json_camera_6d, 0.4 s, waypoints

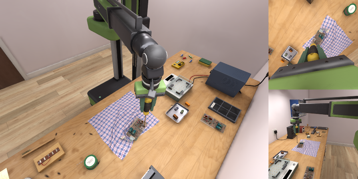R 55 82 575, -3 71 70, -99 9 -12, 32. Camera 646, 3 -71 -70
{"arm": {"position": [0.055, 0.082, 0.575], "rotation": [0.149, 0.699, -0.700, -0.988, 0.086, -0.125], "gripper": 0.032}}

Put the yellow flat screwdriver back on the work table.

{"arm": {"position": [0.055, 0.080, 0.573], "rotation": [0.149, 0.698, -0.700, -0.988, 0.086, -0.125], "gripper": 0.000}}
